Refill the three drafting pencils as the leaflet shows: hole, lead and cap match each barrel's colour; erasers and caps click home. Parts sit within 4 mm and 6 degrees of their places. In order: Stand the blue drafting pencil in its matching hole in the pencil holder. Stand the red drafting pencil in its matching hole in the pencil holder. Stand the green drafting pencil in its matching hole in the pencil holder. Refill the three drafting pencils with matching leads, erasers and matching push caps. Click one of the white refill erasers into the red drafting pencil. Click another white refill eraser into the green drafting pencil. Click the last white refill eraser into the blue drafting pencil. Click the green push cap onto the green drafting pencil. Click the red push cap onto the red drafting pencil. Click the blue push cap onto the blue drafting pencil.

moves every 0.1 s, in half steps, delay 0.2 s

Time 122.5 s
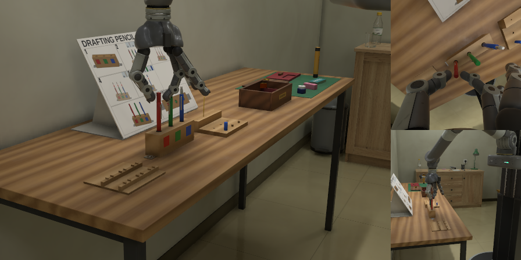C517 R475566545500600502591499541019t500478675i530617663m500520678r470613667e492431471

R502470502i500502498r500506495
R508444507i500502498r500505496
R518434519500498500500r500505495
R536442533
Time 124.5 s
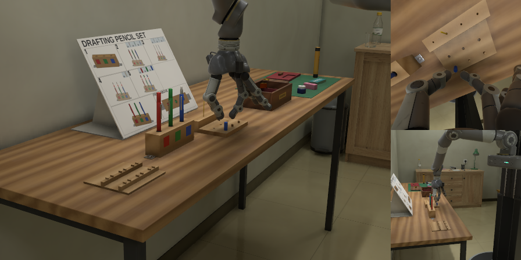C517 R520588587500600500588500547019t500478675i530625657m500520678r470622660e501451519

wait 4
R500502500
R500506500
R500514500
R500520500
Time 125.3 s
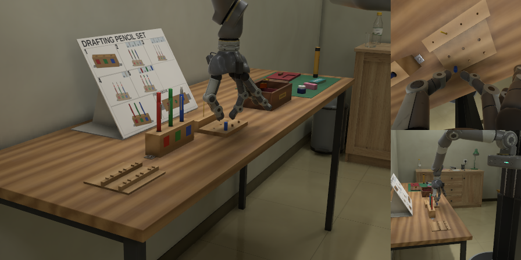C517 R520589587500600500588500547019t500478675i530625657m500520678r470622660e501451519

R500524500
R500524500
R500518498
R500508500
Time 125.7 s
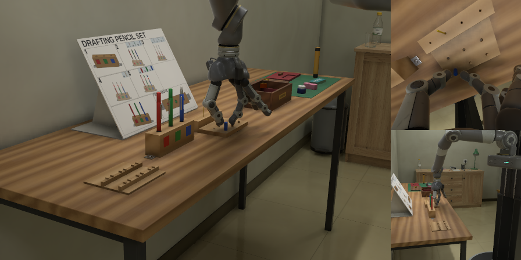C517 R520594587500600500588500547019t500478675i530625657m500520678r470622660e501455520

R500502500
hold
hold
R500500500
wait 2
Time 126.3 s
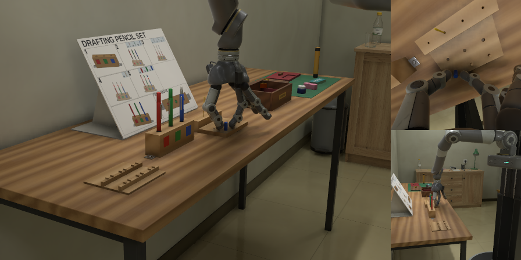C517 R520595587500600500588500547019t500478675i530625657m500520678r470622660e501456520

Rt500504501m500495500r500503497
hold
Rt500505500m500494500
Rt500506500m500494500
Rt500506500m500494500
Rt500502499m500497498
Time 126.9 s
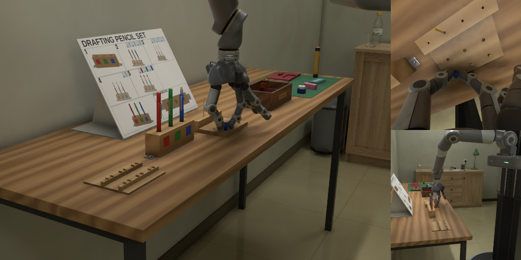C517 R520595587500600500588500547008t500483676i530625657m500514679r470621660e501456520

Rt500504498i500497503m500492496r500502499
Rt500506496i500493506m500488494r500497503
Ri500493506m500489496r500492506
Rt500507497i500492506m500489496
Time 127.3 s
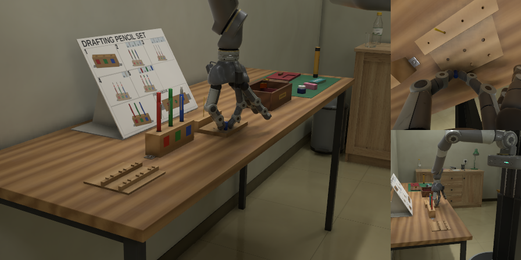C517 R520595587500600500588500547006t500484676i530620661m500513678r470620661e501456520

R500498500i500492506r500492506
R500494500i500492506r500492505
R500480500i500492505r500492505
R500462500i500492505r500492505
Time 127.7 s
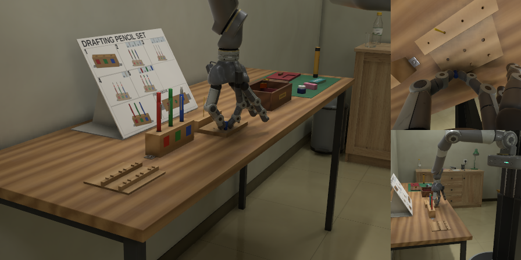C517 R520595587500600500588500547006t500484675i530612667m500513678r470611668e501456520

R500444498i500492505r500492505
R495430495i500492505r500492504
R483422489
R464420475
